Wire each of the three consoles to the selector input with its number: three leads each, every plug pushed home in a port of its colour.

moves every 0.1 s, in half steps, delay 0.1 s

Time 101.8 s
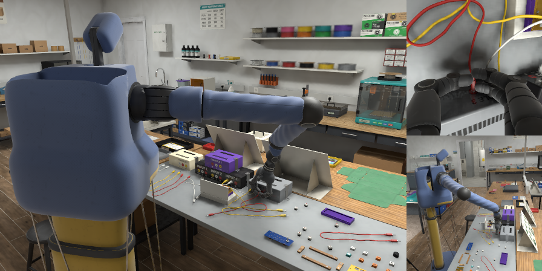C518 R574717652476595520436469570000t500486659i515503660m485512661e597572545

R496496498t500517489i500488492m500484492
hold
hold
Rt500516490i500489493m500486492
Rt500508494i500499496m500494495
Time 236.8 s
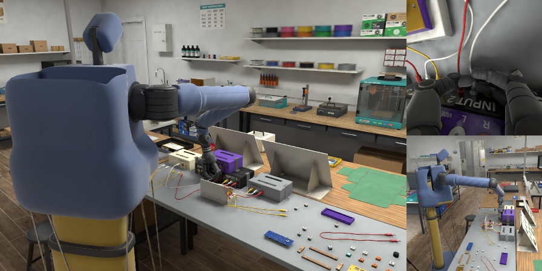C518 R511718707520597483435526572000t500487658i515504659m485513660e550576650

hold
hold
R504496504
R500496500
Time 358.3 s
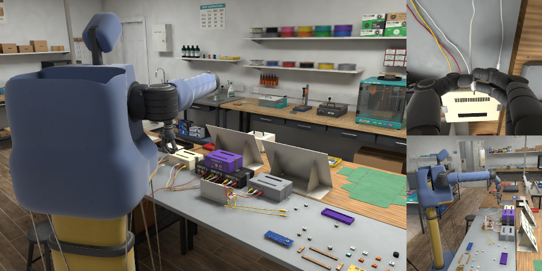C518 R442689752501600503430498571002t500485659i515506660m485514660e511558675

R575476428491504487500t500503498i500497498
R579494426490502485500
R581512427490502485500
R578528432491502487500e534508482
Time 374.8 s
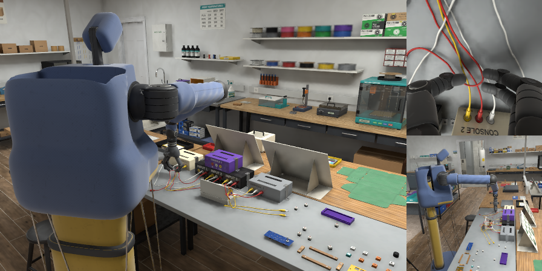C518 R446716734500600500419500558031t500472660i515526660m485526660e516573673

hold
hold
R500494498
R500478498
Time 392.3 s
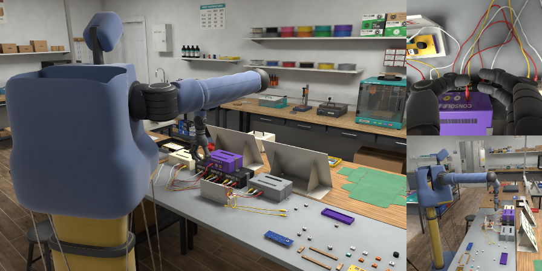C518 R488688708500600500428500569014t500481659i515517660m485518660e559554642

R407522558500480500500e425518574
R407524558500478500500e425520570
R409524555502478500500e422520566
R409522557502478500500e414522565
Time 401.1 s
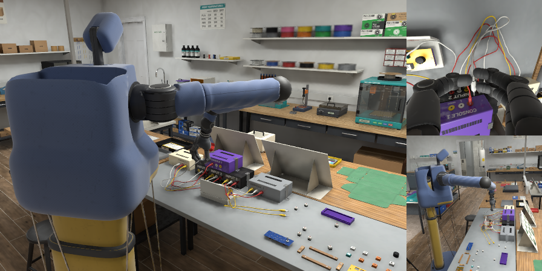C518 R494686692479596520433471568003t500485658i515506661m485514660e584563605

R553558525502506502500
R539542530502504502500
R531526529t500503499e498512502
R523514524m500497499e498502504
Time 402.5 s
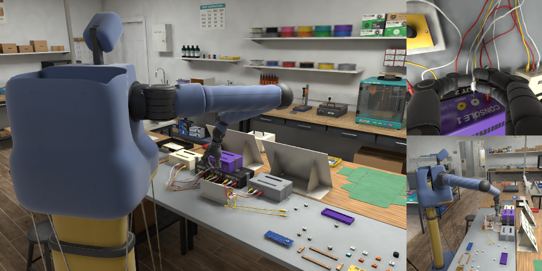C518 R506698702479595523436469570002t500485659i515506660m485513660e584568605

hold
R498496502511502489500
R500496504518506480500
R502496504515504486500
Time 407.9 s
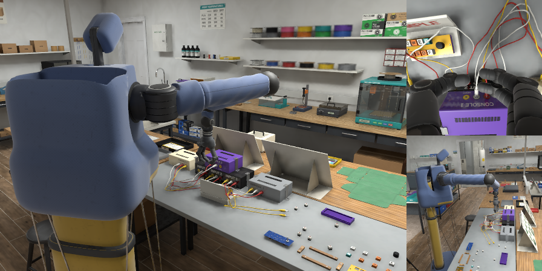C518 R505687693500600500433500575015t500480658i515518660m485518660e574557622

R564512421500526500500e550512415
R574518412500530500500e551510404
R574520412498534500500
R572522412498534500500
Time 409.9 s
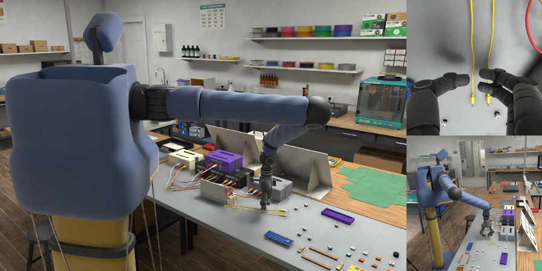C518 R576713613500600500532500595015t500480658i515518660m485518660e595567525

hold
R519504490502500500500
R542512482504500498500
R558518476506500497500
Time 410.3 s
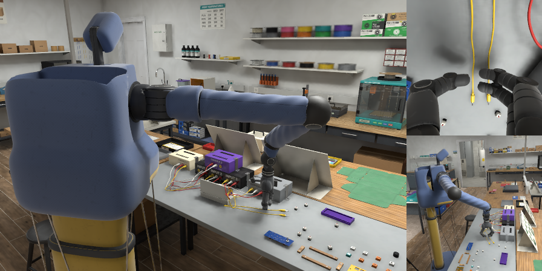C518 R580715612501600501532499595015t500480658i515518660m485518660e595567522

R564522475508498497500e490502465
R560526478508498497500e495504472
R549526483506500497500e497502488
R525526489504500498500e503500506
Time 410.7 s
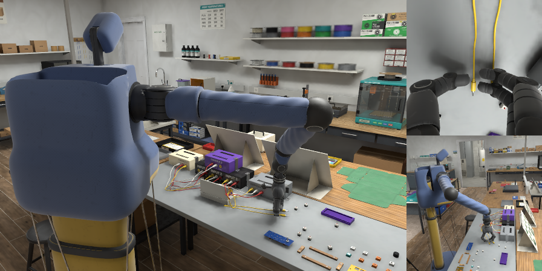C518 R593721607502600505531494595015t500480658i515518660m485518660e594568517

R508522497
R498512498
hold
Rt500500501
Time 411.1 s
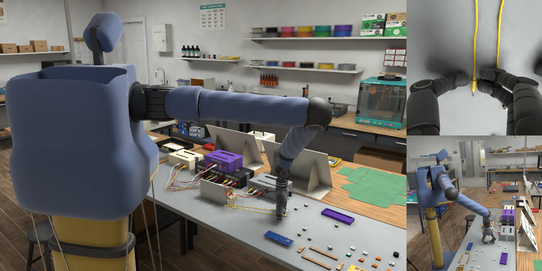C518 R595724607502600507531493595014t500481658i515518660m485517659e594568518

hold
Rm500500501
hold
Rt500500502
Rt500504501i500495500m500495500
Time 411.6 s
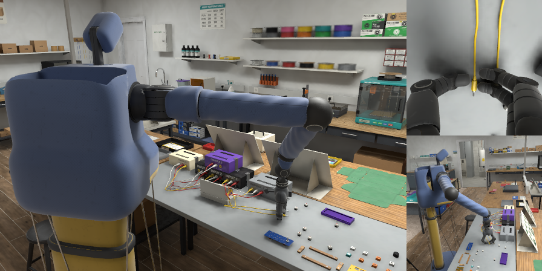C518 R595724607503600507531493595014t500481658i515518660m485517660e594568518

hold
R498500498t500504500m500495500
Rt500498500i500495500m500499500
Ri500495500m500501500
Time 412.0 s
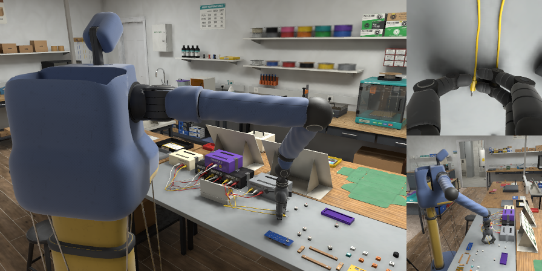C518 R595725607502600507531493595006t500485658i515514660m485513660e594568518

Rm500501500
Rt500499501i500495500
Ri500495500
Ri500495500
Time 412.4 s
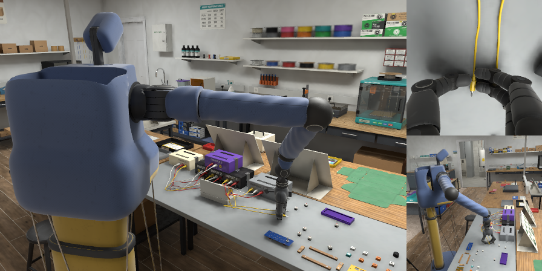C518 R595725607503600507531493595005t500483657i515508660m485514660e594568518

Ri500495500
Rt500502500i500499499m500498499
Rt500503500i500499499m500497499
R498496498t500504499i500499498
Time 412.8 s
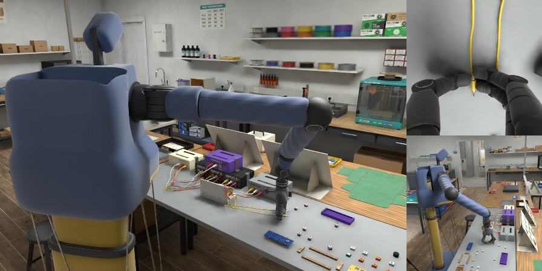C518 R595725607502600507531493595003t500484658i515505660m485514660e594568518

R498490498m500497499
R498484498
R496478498t500501500i500499499
R496476498
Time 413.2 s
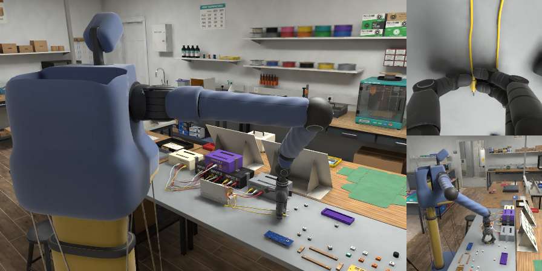C518 R595723607502600506531493595002t500485658i515506660m485513660e594567516

R496476498
R498482498
Rt500502499
hold
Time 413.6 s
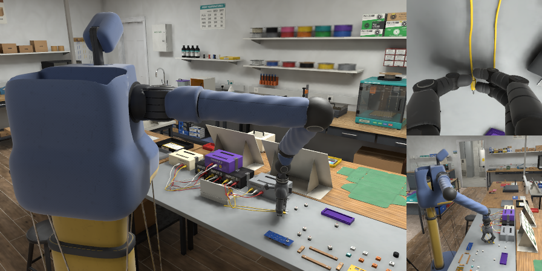C518 R595719607502600507531493595002t500485658i515506660m485513660e593567514

hold
hold
R496496500
R494496505 B500500498
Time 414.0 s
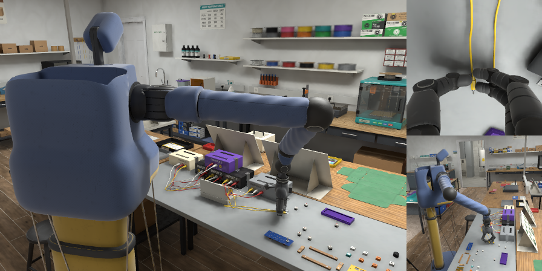C518 R595719607502600507531493595002t500485658i515506660m485513660e593567515

R493496511500498500500 B500500496
R492496517 B500500494
R490496521500496500500 B500500492
R488496525500496500500 B500500490
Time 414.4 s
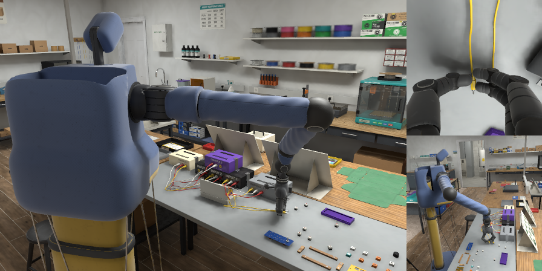C518 R595719607502600506531493595002t500485658i515506660m485513660e594567514

R487496531500496500500 B500500488
R484498536500494500500 B500500486
R482498540500494500500 B500500485
R480496544500494500500 B500500484
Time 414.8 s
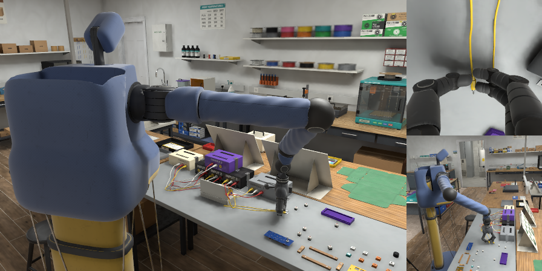C518 R595719607502600506531493595002t500485658i515506660m485513660e594568514

R479496548500492500500 B500500482
R479496550502492500500 B500500481
R479496554502492500500 B500500480
R478496557500492500500 B500500478
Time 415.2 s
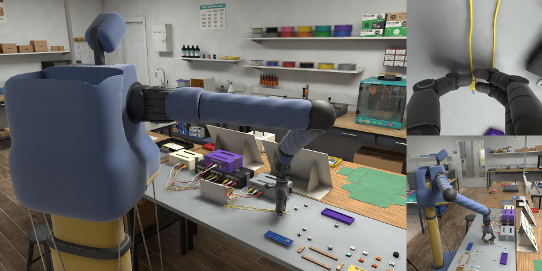C518 R595719608502600507531493595002t500485658i515506660m485513660e595569513

R476496559500492500500 B500500477
R476498561500490500500e511500565 B500500477
R474496561500490500500 B500500477
R474494565500490498500 B500500477
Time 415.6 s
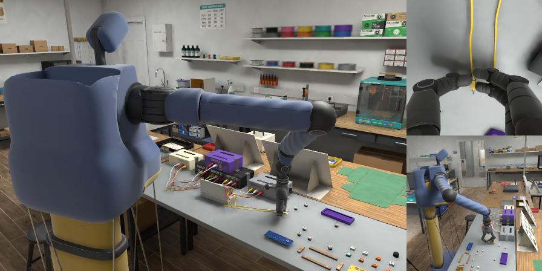C518 R595719607502600506531493595002t500485658i515506660m485513660e595570513

R474496563500492498500 B500500476
R474496563500492500500 B500500476
R476498561502490500500 B500500477
R476498561502490500500 B500500477
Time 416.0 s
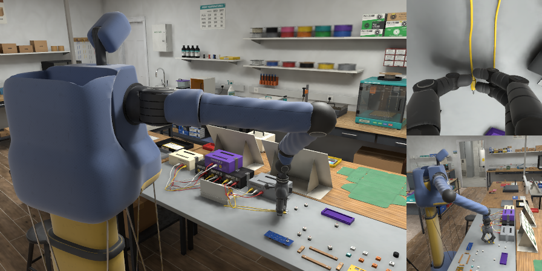C518 R595719607502600507531493595002t500485658i515506660m485513660e595571511

R476496559500492500500 B500500477
R476494559500492500500e506502562 B500500478
R478496557500492500500 B500500479
R479496552500492500500 B500500480
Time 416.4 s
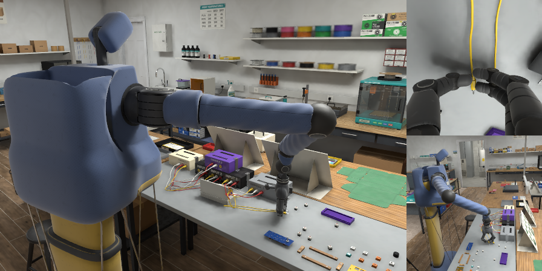C518 R595719606502600506531493595002t500485658i515506660m485513660e594572511

R479496548500492500500 B500500482
R481496546500494500500 B500500483
R482496542500494500500 B500500484
R484496538502494500500 B500500486
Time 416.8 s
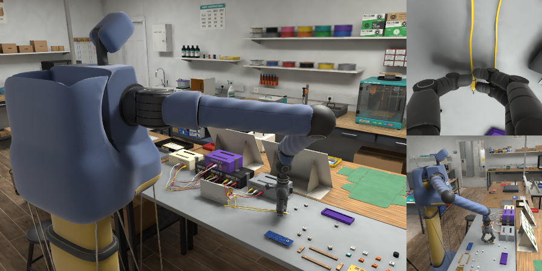C518 R595719606502600506531493595002t500485658i515506660m485513660e594573510

R485496532500496498500 B500500487
R487498527500496498500e503498532 B500500489
R490496523500496500500 B500500491
R492496517 B500500493
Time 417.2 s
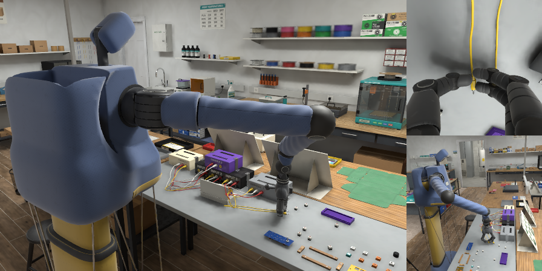C518 R595719606502600506531493595002t500485658i515506660m485513660e593573509

R493496515500498500500 B500500495
R495496509 B500500497
hold
hold
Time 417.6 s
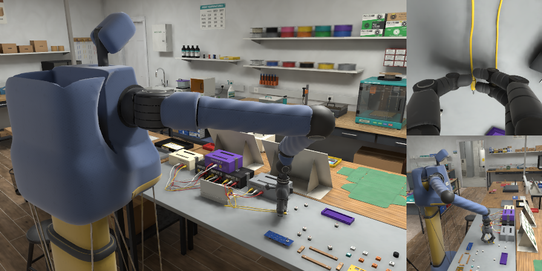C518 R595719606502600506531493595002t500485658i515506660m485513660e593573509

R496494500
R492482501
R486466503
R478448504
R473434507
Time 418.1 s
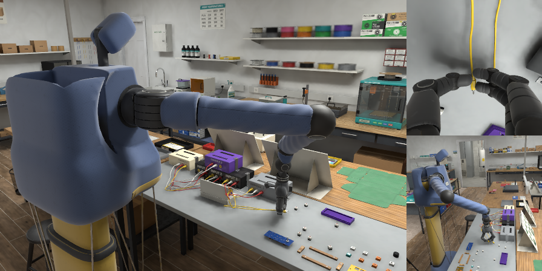C518 R594714606502600507531493595002t500485658i515506660m485513660e593571507

R467418509
R461404512e501462494
R457400512498498500500i500498499e500456500
R457400512498496500500
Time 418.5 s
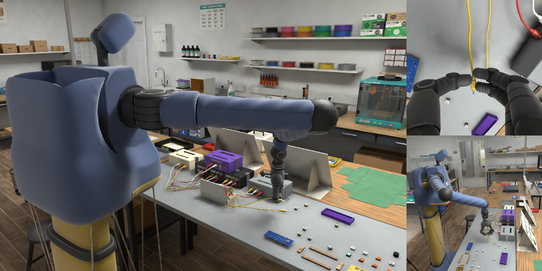C518 R586696608503600507531492595002t500485658i515506660m485513660e593563505

R457402514498496502500t500503499
R455404513498496502500m500497499
R453404515496494502500e499462514
R451404517496494500500i500497499e500456520
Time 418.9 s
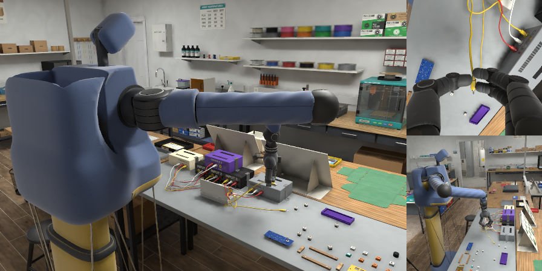C518 R577675611502600507528493596002t500485658i515506660m485513660e593555505

R449402517498492500500
R447404517498492502500
R449406515496492502500
R451402517496490500500e498456522
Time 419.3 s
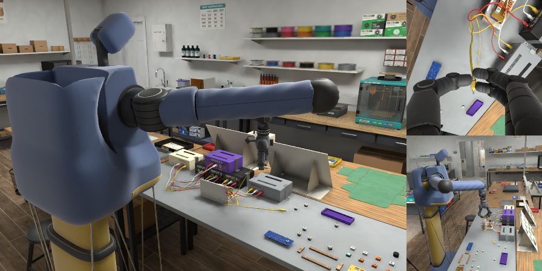C518 R567654614502600507523493597001t500485659i515505660m485513660e592547508

R451402517496490500500e496452524
R453402517496490502500e494452525
R453402517496488502500e492446523
R457400514498488500500e486430520
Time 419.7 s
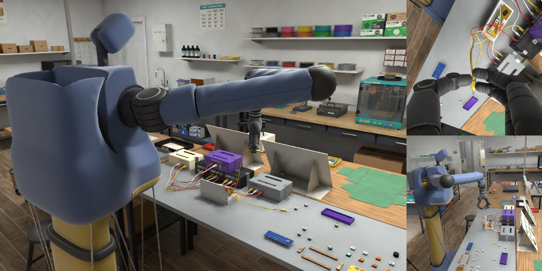C518 R558634618501600505515495599001t500485659i515505660m485513660e591535514

R459398514498488500500e481418514
R463396512496488502500e477416512
R467402511496486502500e475420511
R471408511498486500500e473422507
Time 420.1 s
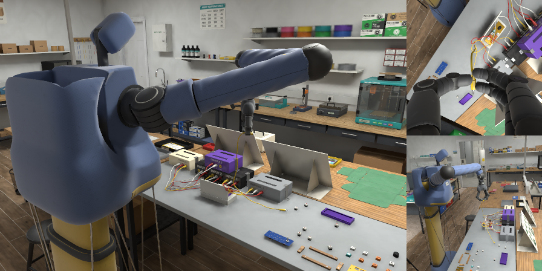C518 R550612620501600504506496600001t500485659i515505660m485513660e586516517

R475414509498488500500e468418501
R479416506498488502500e460412498
R481418506498486500500i500498499e455410492
R482420504498486500500t500502499e449410491
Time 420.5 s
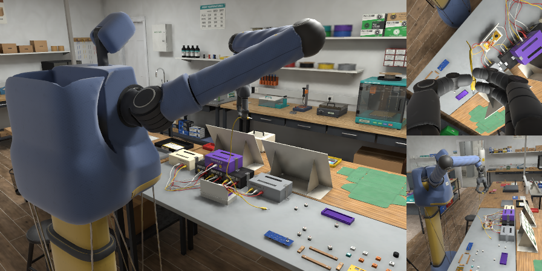C518 R546594622500600503496497600001t500485659i515505660m485513660e577496517

R482422504498486500500e445410489
R486422503498486500500e440412488
R488422501498486500500e442422486
R490420501498488500500e457446488
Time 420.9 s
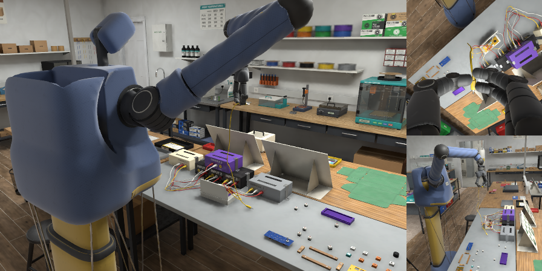C518 R543577623500600502485498599001t500485659i515505660m485512660e563476514

R490420501498488500500e469462493
R492422501498488500500e473468495
R492424499498486500500e471468495
R492424499498488498500e465464495
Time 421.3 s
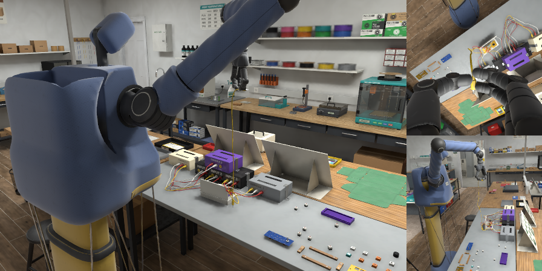C518 R542560623499600501476499597001t500485659i515505660m485512660e556467513

R492426499498488498500e449448493
R492430499498488498500e445446491
R494436499500488500500e459462494
R496448498500490500500e472478497
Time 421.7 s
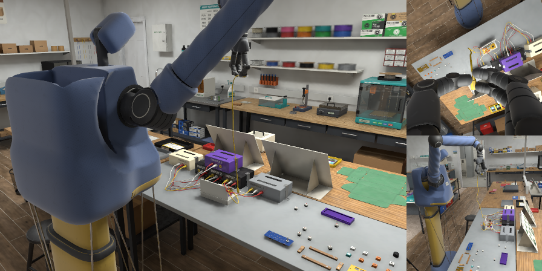C518 R541545623500600501466500594001t500485659i515505660m485512660e545457511

R498460498500490498500
R498470498498490500500
R496482498
R494492501
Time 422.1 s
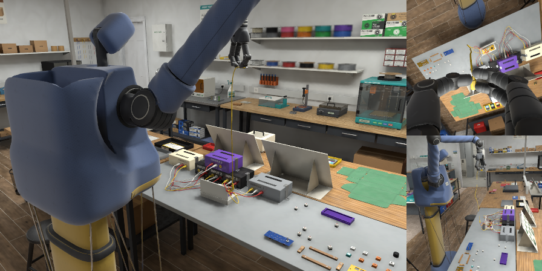C518 R541537622499600500460500591001t500485659i515505660m485512660e541454511

R494496501500500498500
hold
hold
hold
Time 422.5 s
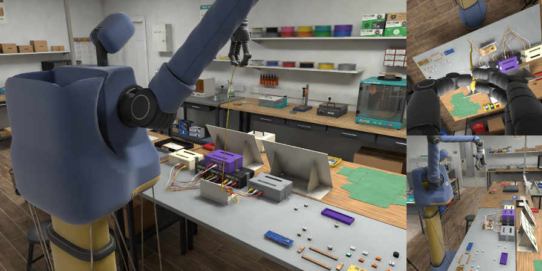C518 R541537623500600500459500591001t500485659i515505660m485512660e541454511

hold
hold
hold
hold
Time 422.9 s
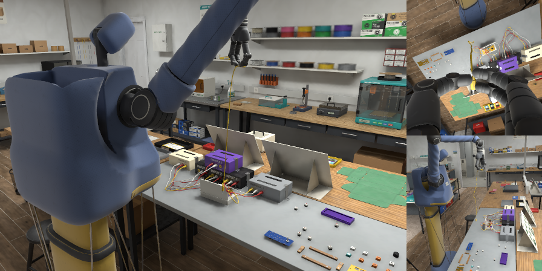C518 R541537623500600500459500591001t500485659i515505660m485512660e541454512

hold
hold
hold
hold
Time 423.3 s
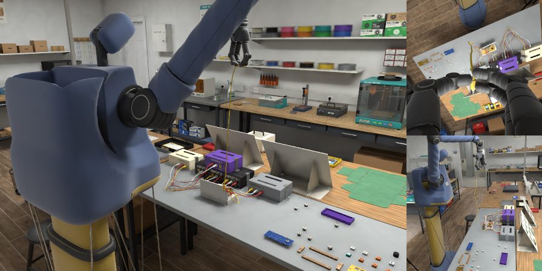C518 R541537623500600500459500591001t500485659i515505660m485512660e541454512

hold
hold
hold
hold
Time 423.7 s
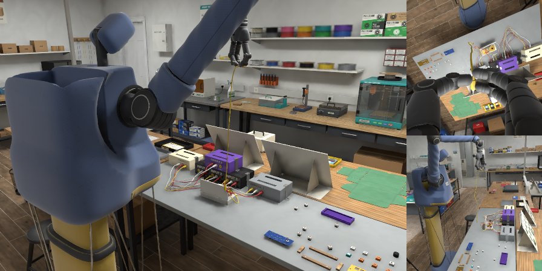C518 R541537623500600500459500591001t500485659i515505660m485512660e541454512

hold
hold
hold
hold
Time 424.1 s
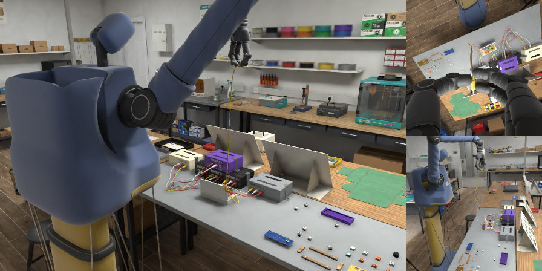C518 R541537623500600500459500591001t500485659i515505660m485512660e541454512

hold
hold
hold
hold
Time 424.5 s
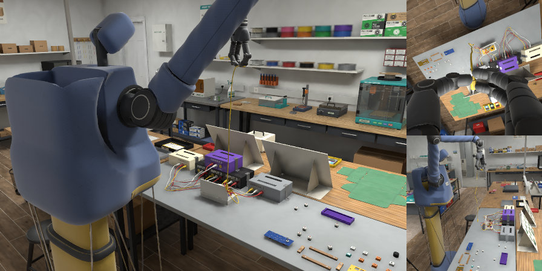C518 R541537623500600500459500591001t500485659i515505660m485512660e541454512

hold
hold
hold
hold
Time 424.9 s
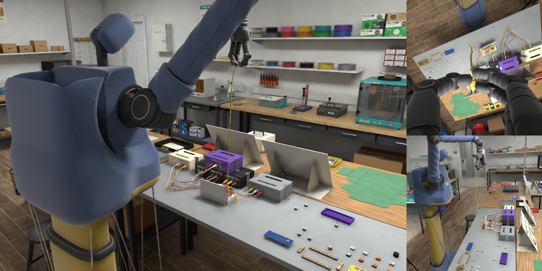C518 R541537623500600500459500591001t500485659i515505660m485512660e541454512

hold
hold
hold
hold
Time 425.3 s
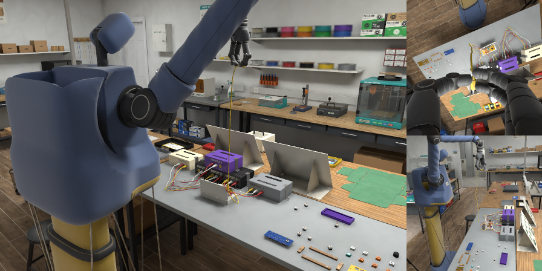C518 R541537623500600500459500591001t500485659i515505660m485512660e541454512

hold
hold
hold
hold
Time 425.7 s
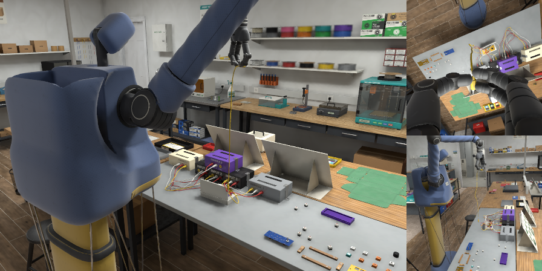C518 R541537623500600500459500591001t500485659i515505660m485512660e541454512

hold
hold
hold
hold
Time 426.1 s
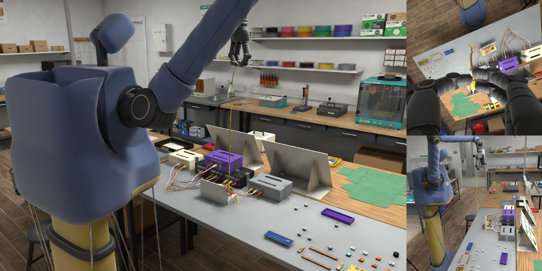C518 R541537623500600500459500591001t500485659i515505660m485512660e541454512

hold
hold
hold
hold
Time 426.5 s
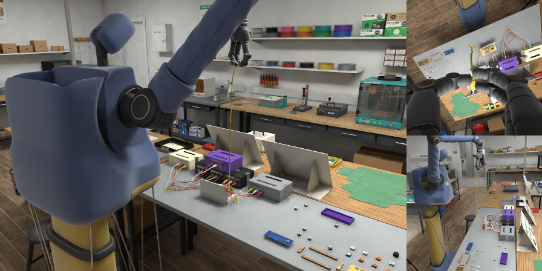C518 R541537623500600500459500591001t500485659i515505660m485512660e541454512

hold
hold
hold
R484496502503496492500
R470494505509494485500
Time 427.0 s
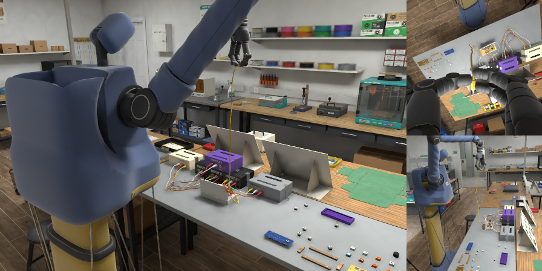C518 R541537623501600500459500591001t500485659i515505660m485512660e540453511

R456492506510492483500
R449492509508492483500
R439494516508492483500e480484502
R432494521509492485500e478482504
